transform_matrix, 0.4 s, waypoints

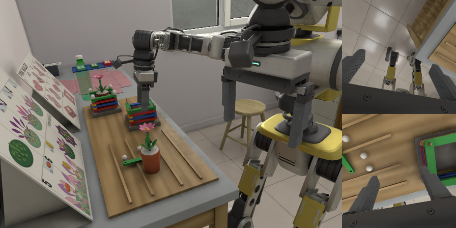R 374 -352 1023, 14 -6 -99, -37 -93 0, 70. L 447 139 1153, 0 0 -100, 0 -100 0, 110. Base. Camera 770 339 1355, -54 -72 -43, -78 62 -7
right matrix: 0.919 -0.370 0.139 0.374 -0.365 -0.929 -0.056 -0.352 0.150 0.001 -0.989 1.023; gripper: 0.070
left matrix: 1.000 0.000 0.000 0.447 0.000 -1.000 0.001 0.139 0.000 -0.001 -1.000 1.153; gripper: 0.110
base: 0.000 0.000 0.000

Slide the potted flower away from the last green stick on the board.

right matrix: 0.928 -0.372 0.027 0.445 -0.372 -0.928 -0.010 -0.226 0.029 -0.001 -1.000 1.062
left matrix: 1.000 0.000 0.000 0.447 0.000 -1.000 0.000 0.140 0.000 0.000 -1.000 1.152
